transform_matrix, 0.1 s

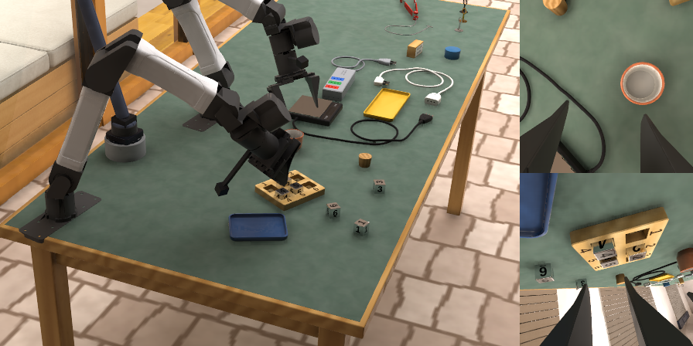R 437 -8 74, 22 71 -67, -94 35 7, 37. L 330 300 98, 42 -14 -90, -71 -67 -23, 75. Camera 1234 -1470 1047, -43 75 -50, 86 51 3
right matrix: -0.278 -0.936 0.216 0.437 -0.612 0.346 0.711 -0.008 -0.740 0.066 -0.669 0.074; gripper: 0.037
left matrix: 0.566 -0.708 0.423 0.330 -0.733 -0.666 -0.135 0.300 0.377 -0.234 -0.896 0.098; gripper: 0.075

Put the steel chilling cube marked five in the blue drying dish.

right matrix: -0.279 -0.937 0.212 0.438 -0.613 0.344 0.712 -0.002 -0.739 0.068 -0.670 0.070
